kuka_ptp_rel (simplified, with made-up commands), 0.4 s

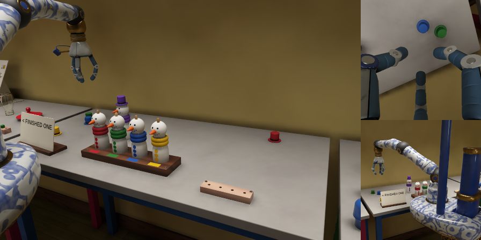R joints -10 55 -25 44 20 84 -14, 677 2 204, 0 -1 -100, 99 11 0, 45, tips 0 -31 147, 26 15 147, -27 15 147. Torso joints 473. Base. Camera -455 -538 392, 94 12 -31, 11 -99 -4

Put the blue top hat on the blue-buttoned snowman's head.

PTP_REL {A1 -1.98, A2 0.88, A3 0.82, A4 7.69, A5 0.06, A6 -8.25, A7 -0.12}
GRIP(45.0)
